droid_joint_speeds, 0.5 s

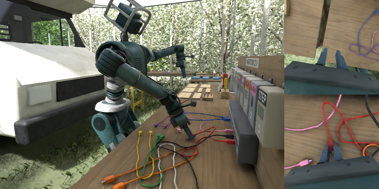R joints 87 65 -122 115 47 -36 50, 454 -262 19, 46 21 -86, 39 -92 -1, 14. L joints 62 94 -48 130 93 -89 36, 339 373 232, 20 -1 -98, -2 -100 0, 28. Torso joints 396. Base. Camera 530 -1119 368, -33 93 -18, 94 33 -2

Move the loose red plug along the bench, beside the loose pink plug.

[-0.06, -0.10, 0.25, 0.23, -0.19, -0.63, 0.84, 1.00, 0.00, 0.00, 0.00, 0.00, 0.00, 0.00, 0.00, 0.75, 0.000, 0.000, 0.000, 0.000]
